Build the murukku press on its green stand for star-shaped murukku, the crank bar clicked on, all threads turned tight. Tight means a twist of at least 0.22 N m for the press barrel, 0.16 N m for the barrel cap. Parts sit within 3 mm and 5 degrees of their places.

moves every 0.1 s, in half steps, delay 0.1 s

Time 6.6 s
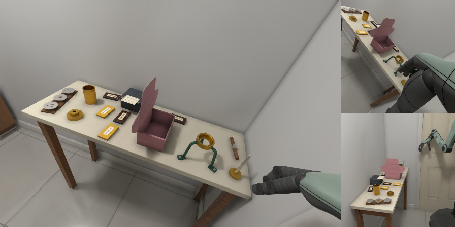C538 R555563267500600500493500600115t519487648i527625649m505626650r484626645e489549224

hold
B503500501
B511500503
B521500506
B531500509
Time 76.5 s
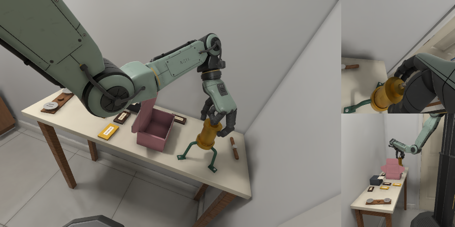C538 R555588354500600500556500417068t513513648i533600650m509600650r487552568e472544320

R500462500500486500500t505498500r500499506
R500450500500480500500t504500500r500499507
R499448498498478501500
R499456498498480501500r500498505
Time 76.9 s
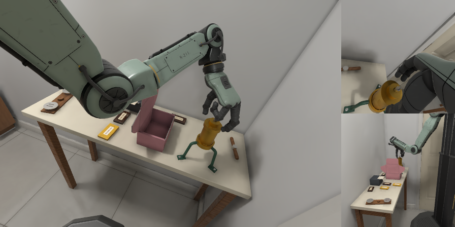C538 R555580355500600500563500422073t518510648i531602650m509602650r487550575e471545319

R500466500500488500500
R501476502500492500500
R501484502
R500488500
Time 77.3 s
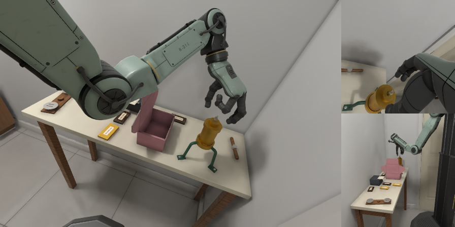C538 R555572354500600500571500430073t519510648i531602650m509602650r487548580e471545318

hold
hold
hold
hold
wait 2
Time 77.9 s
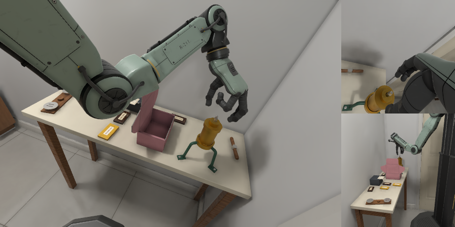C538 R555570354500600500572500430073t519510648i531602650m509602650r487548580e471545319

hold
R500502500 B504500496
B514500484
B527499469
R501502506500500500500 B536499459
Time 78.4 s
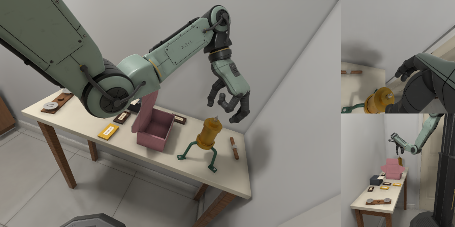C538 R557570353500600500569500428073t519510648i531602650m509602650r487548580e472545321

R501502506 B540499458
B536499462
B525499471
R499498494 B511500486
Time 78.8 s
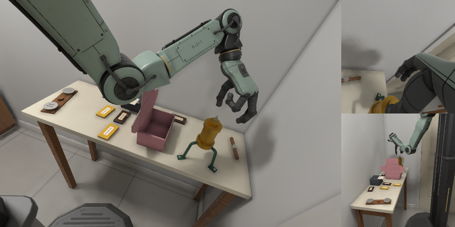C538 R565571356500600499560500420073t519510648i531602650m509602650r487548580e476545332

B505500492
R498496495 B509500483
B516499468
R501502508 B523499456
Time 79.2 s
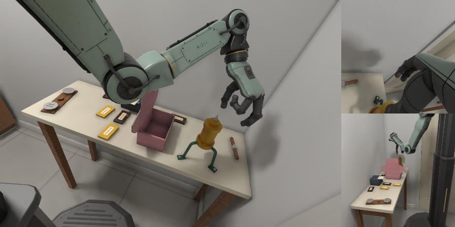C538 R568570351500600500556500417073t519510648i531602650m509602650r487548580e478545335

B527499450
R503502501 B529499447
R500500496 B528499447
B526499451
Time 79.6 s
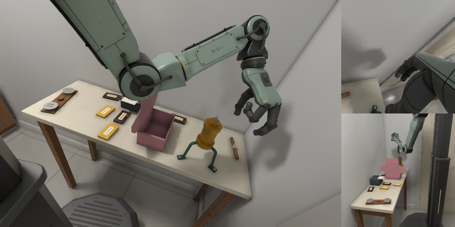C538 R578571343500600500542500409073t519510648i531602650m509602650r487548580e486545339

B521499460
B515499472
B507500486
R497498499
